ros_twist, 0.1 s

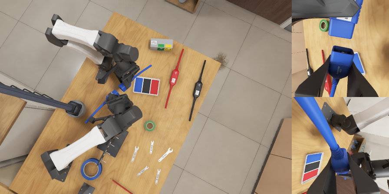R 205 123 1074, -42 70 -58, -52 33 78, 27. L 241 201 1054, 46 -38 -80, -75 32 -58, 38. Camera 402 66 1916, -5 14 -99, 94 35 0

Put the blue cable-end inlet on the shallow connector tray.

right_twist: {linear: {x: 0.009, y: 0.036, z: -0.021}, angular: {x: 0.08, y: 0.12, z: -0.02}}
right_gripper: {position: 0.017}
left_twist: {linear: {x: 0.000, y: 0.000, z: 0.000}, angular: {x: 0.00, y: 0.00, z: 0.00}}
left_gripper: {position: 0.028}
